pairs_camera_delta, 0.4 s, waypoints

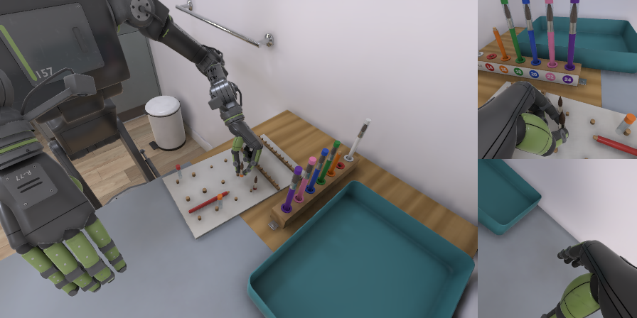R -202 111 337, -2 69 73, 70 53 -48, 96, tips 15 -12 123, 21 106 124, 4 106 125, -13 107 122, -28 104 102. L 10 32 682, -21 95 22, -94 -26 21, 0, tips 15 -37 124, 17 -56 125, 6 -44 70, -10 -40 62, -21 -40 56. Base. Camera 570, 2 -69 -73

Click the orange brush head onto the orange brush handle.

R: position x=+0 y=+0 z=+0 rotation rx=+0.1 ry=+0.0 rz=+0.0 | L: position x=+67 y=-44 z=-29 rotation rx=+0.2 ry=-6.5 rz=-6.7 thumb thumb_x=+1 thumb_y=-10 thumb_z=-3 index index_x=+1 index_y=+9 index_z=-3 middle middle_x=+0 middle_y=+0 middle_z=-4 ring ring_x=+0 ring_y=-1 ring_z=-4 little little_x=+0 little_y=+0 little_z=-2 | base forward=+0 left=+0 turn_left=+0.0
